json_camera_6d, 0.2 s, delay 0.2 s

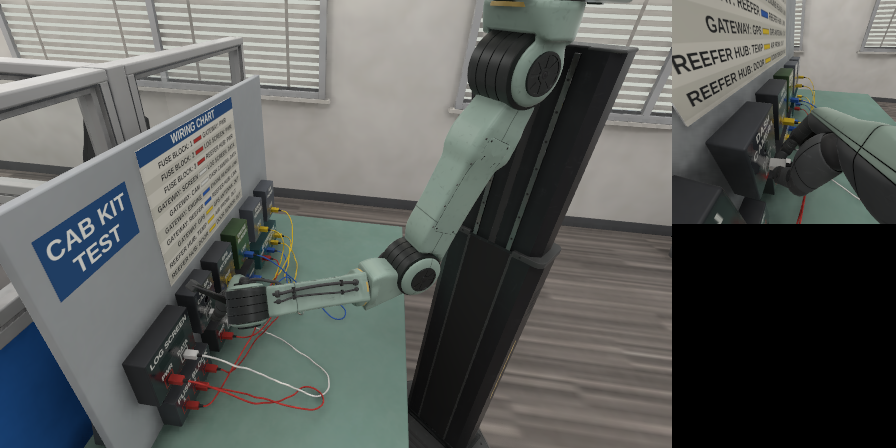R -279 210 861, -58 61 53, 23 -51 83, 0, tips 20 42 148, 25 70 150, 8 51 86, -13 48 76. Base. Camera 816, 4 -85 -53
{"arm": {"position": [-0.279, 0.210, 0.861], "rotation": [-0.780, -0.605, -0.159, 0.225, -0.509, 0.831], "gripper": 0.000, "thumb": [0.020, 0.042, 0.148], "index": [0.025, 0.070, 0.150], "middle": [0.008, 0.051, 0.086], "ring": [-0.013, 0.048, 0.076]}, "base": [0.000, 0.000, 0.000]}

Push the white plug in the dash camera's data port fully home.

{"arm": {"position": [-0.280, 0.210, 0.860], "rotation": [-0.780, -0.605, -0.161, 0.223, -0.509, 0.831], "gripper": 0.000, "thumb": [0.024, 0.076, 0.132], "index": [0.029, 0.034, 0.131], "middle": [0.008, 0.052, 0.079], "ring": [-0.013, 0.049, 0.071]}, "base": [0.000, 0.000, 0.000]}
